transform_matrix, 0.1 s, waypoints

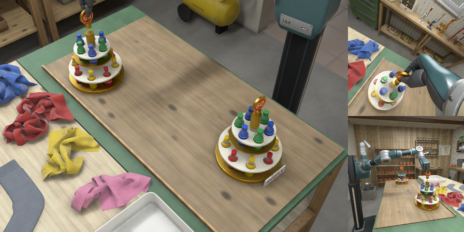R 615 -594 314, 17 -5 -98, -19 -98 1, 0, tips 15 38 125, 16 56 126, 6 45 63, -10 43 56, -22 42 50. Base. Camera 1460 466 1193, -53 -41 -74, -61 79 0
matrix: 0.968 -0.187 0.167 0.615 -0.182 -0.982 -0.045 -0.594 0.172 0.014 -0.985 0.314; gripper: 0.000; thumb: 0.015 0.038 0.125; index: 0.016 0.056 0.126; middle: 0.006 0.045 0.063; ring: -0.010 0.043 0.056; little: -0.022 0.042 0.050
base: 0.000 0.000 0.000

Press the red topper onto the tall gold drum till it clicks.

matrix: 0.964 -0.220 0.150 0.616 -0.211 -0.975 -0.075 -0.593 0.163 0.041 -0.986 0.314; thumb: 0.016 0.048 0.122; index: 0.018 0.045 0.123; middle: 0.006 0.045 0.062; ring: -0.010 0.044 0.056; little: -0.021 0.041 0.051
